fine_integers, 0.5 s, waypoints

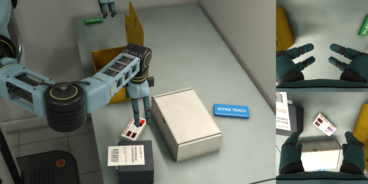R 467 -231 138, 0 3 -100, -2 100 3, 112, tips 19 -66 131, 19 66 131, -19 66 131, -19 -66 131. L 469 359 140, 0 -4 -100, -2 100 -4, 34, tips 19 25 109, 19 -25 109, -19 -25 109, -19 24 109. Base. Camera 277 -1066 1003, 16 71 -68, 97 -23 -1
46657,-23065,13793,-371,31378,518,11170,1861,-6618,13120,1857,6606,13103,-1857,6630,13072,-1857,-6619,13088,46886,35913,13975,-317,31398,-555,3353,1860,2463,10919,1857,-2509,10941,-1857,-2482,10945,-1857,2423,10893,0,0,0

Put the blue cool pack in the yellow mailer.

47105,-23123,13523,-369,31435,531,11170,1860,-6546,13111,1857,6597,13111,-1857,6621,13080,-1857,-6609,13096,47335,35833,13750,-313,31451,-545,3309,1860,2428,10934,1857,-2570,10969,-1857,-2486,10955,-1857,2450,10904,8848,-1733,695
